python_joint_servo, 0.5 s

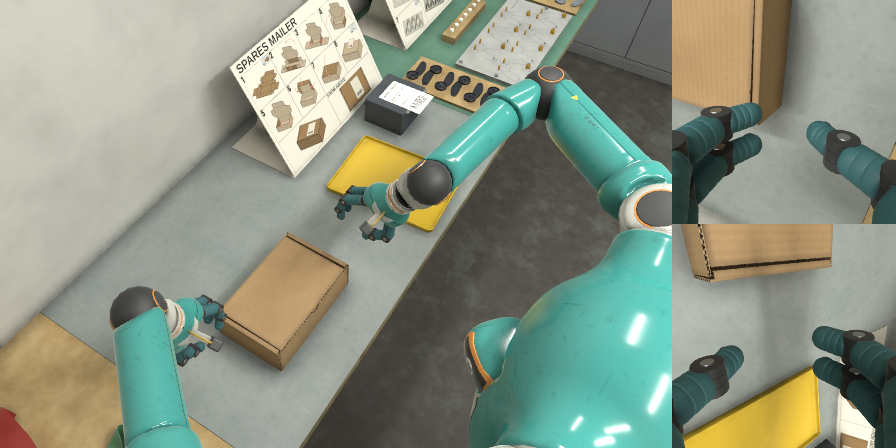R joints 84 59 -70 124 51 -82 84, 499 -127 959, 57 4 -82, 82 4 57, 45, tips 0 -36 146, 12 26 147, -12 27 147. L joints 93 65 -83 79 117 -66 -56, 567 218 952, 7 -38 -92, -10 92 -39, 29, tips 0 24 146, 12 -22 147, -12 -22 146. Torso joints 470. Base. Camera 96 469 1881, 37 -49 -79, -80 -60 -1
right.servo_j([1.470, 1.028, -1.223, 2.172, 0.897, -1.430, 1.467])
right.gripper.move(0.045)
right.move_thumb(0.000, -0.036, 0.146)
right.move_index(0.012, 0.026, 0.147)
right.move_middle(-0.012, 0.027, 0.147)
left.servo_j([1.626, 1.142, -1.456, 1.383, 2.044, -1.143, -0.979])
left.gripper.move(0.029)
left.move_thumb(0.000, 0.024, 0.146)
left.move_index(0.012, -0.022, 0.147)
left.move_middle(-0.012, -0.022, 0.146)
torso.move(0.470)
base.move(0.000, 0.000, 0.000)

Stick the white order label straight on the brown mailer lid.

right.servo_j([1.385, 1.167, -1.242, 2.325, 0.656, -1.380, 1.528])
right.gripper.move(0.026)
right.move_thumb(0.000, -0.021, 0.144)
right.move_index(0.012, 0.019, 0.146)
right.move_middle(-0.012, 0.019, 0.145)
left.servo_j([1.687, 1.194, -1.503, 1.544, 1.972, -1.200, -0.900])
left.move_index(0.012, -0.022, 0.146)
